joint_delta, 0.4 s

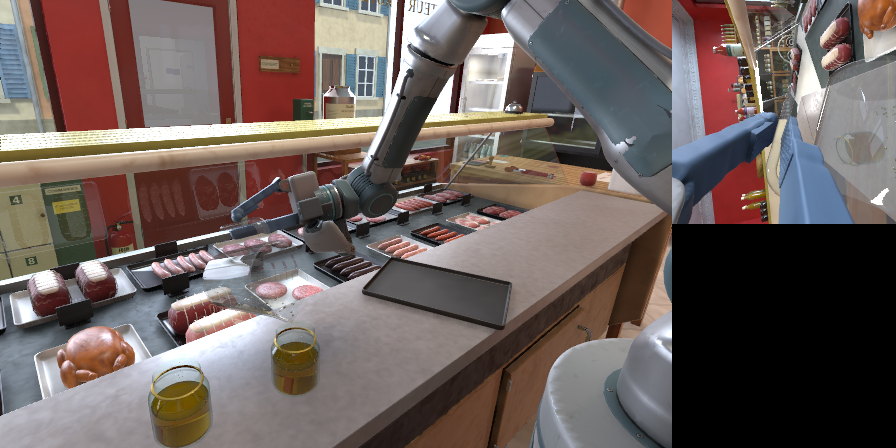R joints 2 41 112 -81 -75 -45, 605 216 248, 29 94 -17, -36 -6 -93, 9. Torso joints 305. Camera 43 492 473, 71 -62 -33, -65 -76 2

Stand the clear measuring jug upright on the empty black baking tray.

R508532411408556730491
